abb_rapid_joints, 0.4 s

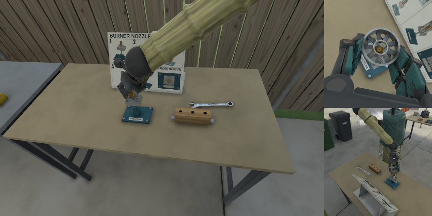R joints 129 10 50 105 -98 -41 -98, 785 135 193, 56 19 -81, 32 -95 0, 56. Torso joints 623. Base. Camera 279 147 626, 63 -17 -76, -34 -94 -8
MoveAbsJ [129.0,9.7,50.4,104.8,-97.8,-40.5,-98.2], vmax, fine, tool0;
g_MoveTo 56.2;
Set_torso [623.2];
Set_base [0.0,0.0,0.0];

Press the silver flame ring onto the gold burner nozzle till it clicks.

MoveAbsJ [128.5,9.6,50.2,104.5,-97.0,-40.3,-99.0], vmax, fine, tool0;
g_MoveTo 46.7;
Set_torso [622.3];
Set_base [0.3,0.0,0.0];
